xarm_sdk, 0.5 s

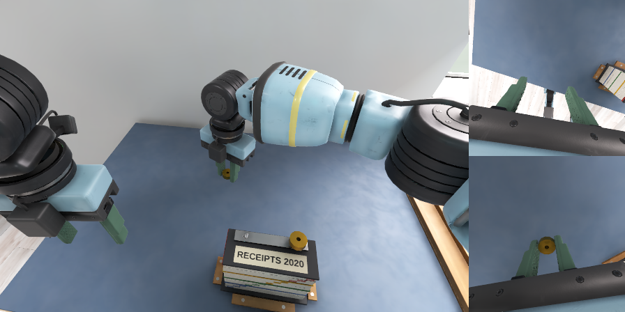R 588 16 820, 0 1 -100, -58 -82 -1, 26. L 380 202 924, 0 -1 -100, -2 -100 1, 66. Base. Head 0 44. Camera 222 0 1231, 72 0 -69, 0 -100 0
right.set_servo_cartesian([587.8, 15.6, 819.6, -179.4, 0.6, -35.3])
right.set_gripper_position(202)
left.set_servo_cartesian([379.6, 201.6, 923.8, 179.5, 0.2, -1.0])
left.set_gripper_position(507)
base.move(0.0, 0.0, 0.0)
head.move(-0.1, 44.0)

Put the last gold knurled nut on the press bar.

right.set_servo_cartesian([506.1, -22.9, 889.4, -179.1, 0.1, 20.2])
right.set_gripper_position(148)
left.set_servo_cartesian([379.5, 201.5, 923.4, 179.6, 0.2, -1.0])
base.move(-0.1, -0.1, 0.0)
